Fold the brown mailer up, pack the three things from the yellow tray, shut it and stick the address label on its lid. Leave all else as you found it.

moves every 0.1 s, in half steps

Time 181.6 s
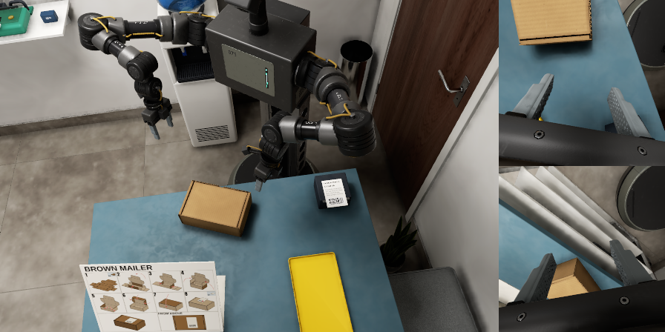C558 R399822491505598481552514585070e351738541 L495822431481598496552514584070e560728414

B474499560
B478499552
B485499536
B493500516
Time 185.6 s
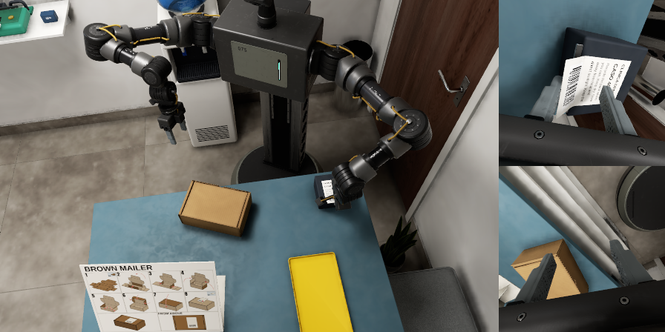C558 R414821484507598482538514591070e359738526 L560849430496591540490459591040e607755434

L501498482500500500460
L501500482500500500467
L501500482
L501500487
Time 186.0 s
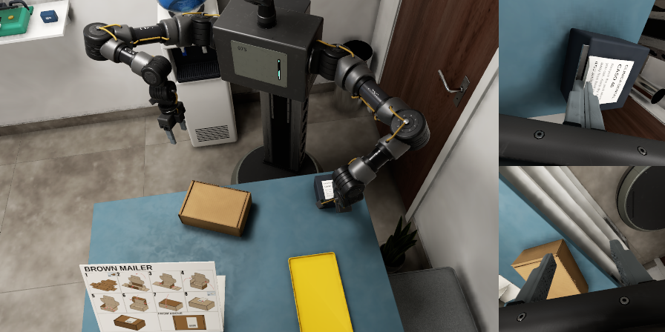C558 R414821485507598482538514591070e359738526 L560849428495591541490459591000e605755434

hold
hold
hold
hold
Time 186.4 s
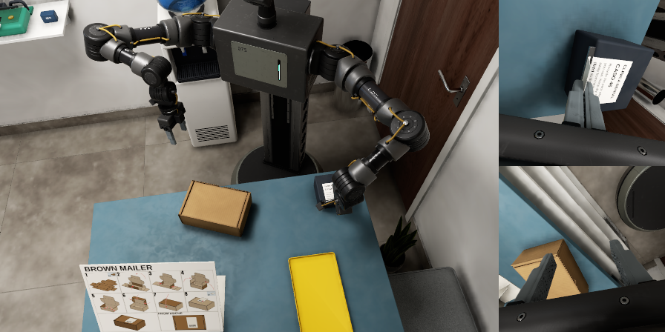C558 R414821484507598482538514591070e359738526 L561849426496591541490459591000e605755433

L501480506
L499462513
L499446522
L497442528
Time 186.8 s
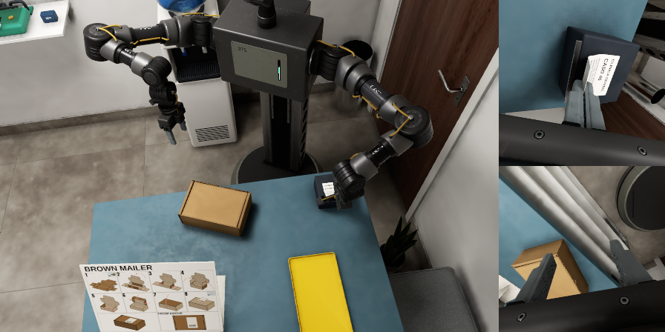C558 R414821484507598482538514591070e359738526 L561844428496591540490460591000e607752435

L496436532
L495432535e518458521
L496422532e514446522
L497420528e512446523
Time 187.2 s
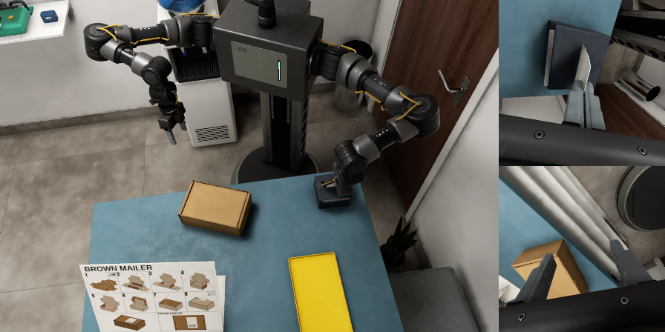C558 R414821484507598482538514591070e359738526 L560830435496592540490460591000e611745439

L497442519
hold
L501496502
hold
